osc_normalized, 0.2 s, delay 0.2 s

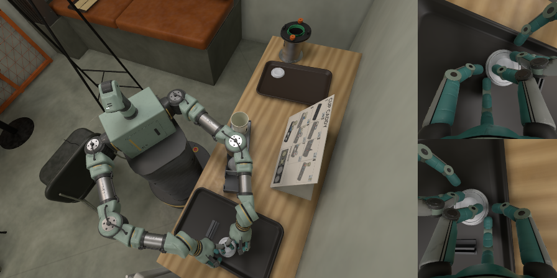R 701 -4 32, 39 34 -85, -4 -92 -39, 21, tips 0 -18 146, 16 9 146, -16 11 147. L 712 78 32, 27 -44 -85, -23 -89 39, 21, tips 0 18 146, 15 -9 146, -17 -11 147. Base. Camera 748 106 1130, -45 13 -89, 53 83 -15

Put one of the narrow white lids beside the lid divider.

[-0.003, -0.001, 0.004, 0.000, 0.000, 0.000, 0.72, 0.000, 0.000, 0.000, 0.000, 0.000, 0.000, 0.004, -0.007, -0.002, -0.003, -0.001, 0.003, 0.000, 0.000, 0.000, 0.73, 0.000, 0.000, 0.000, 0.000, 0.000, 0.000, 0.005, 0.009, -0.003, 0.000, 0.000, 0.000]
